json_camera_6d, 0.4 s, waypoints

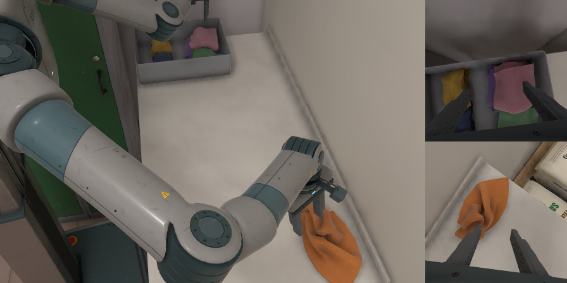R 235 195 1003, 22 64 73, -77 57 -27, 60. L -89 -495 1669, -3 48 88, 99 -13 10, 110. Base. Camera 1029, -1 -68 -73
{"right": {"position": [0.235, 0.195, 1.003], "rotation": [0.598, 0.504, -0.623, -0.771, 0.575, -0.275], "gripper": 0.060}, "left": {"position": [-0.089, -0.495, 1.669], "rotation": [-0.160, -0.869, 0.468, 0.987, -0.128, 0.098], "gripper": 0.110}, "base": [0.000, 0.000, 0.000]}

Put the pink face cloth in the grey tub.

{"right": {"position": [0.235, 0.195, 1.003], "rotation": [0.598, 0.504, -0.623, -0.771, 0.575, -0.274], "gripper": 0.060}, "left": {"position": [-0.052, -0.458, 1.676], "rotation": [-0.148, -0.953, 0.264, 0.987, -0.124, 0.106], "gripper": 0.079}, "base": [0.000, 0.000, 0.000]}
